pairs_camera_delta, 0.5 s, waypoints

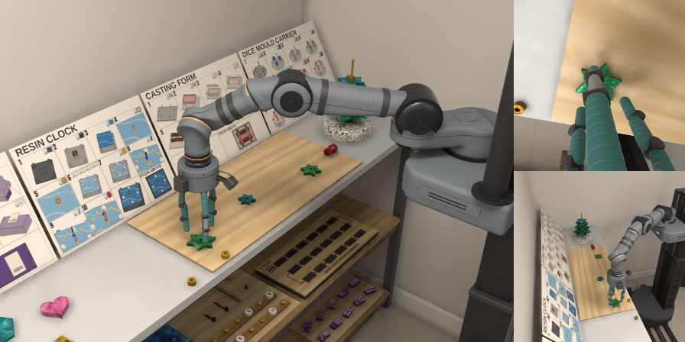R -144 147 1712, -1 86 52, -35 -49 80, 62. Base. Camera 1075, 1 -85 -52

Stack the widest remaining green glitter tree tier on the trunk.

position x=-1 y=+28 z=+16 rotation rx=+0.0 ry=-0.2 rz=+0.2
